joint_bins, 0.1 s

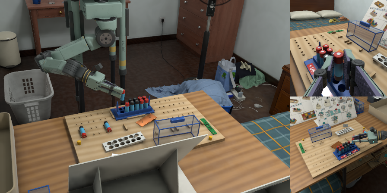R joints 97 68 -83 124 -61 47 -48, 688 -44 132, 55 78 -30, 83 -56 8, 17. Torso joints 594. Base. Camera 1818 -359 833, -79 31 -53, 34 94 4

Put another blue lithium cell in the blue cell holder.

129 126 122 129 123 121 132 26 128 128 128 128
